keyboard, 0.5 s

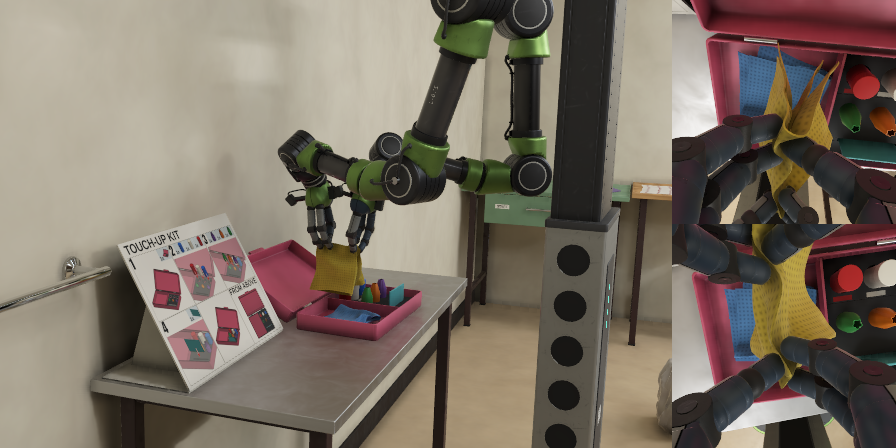R 54 378 1884, -17 98 12, 44 -4 90, 0, tips 0 -7 145, 12 6 147, -12 8 145. L -15 378 1914, 17 98 -12, 41 4 91, 0, tips 0 6 144, 12 -9 144, -12 -7 147. Base. Camera 1418, 0 17 99, 100 -2 0

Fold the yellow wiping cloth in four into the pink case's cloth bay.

R> a17 f9 s88 k4 j2 L> a17 f8 s89 i4 q1 l2
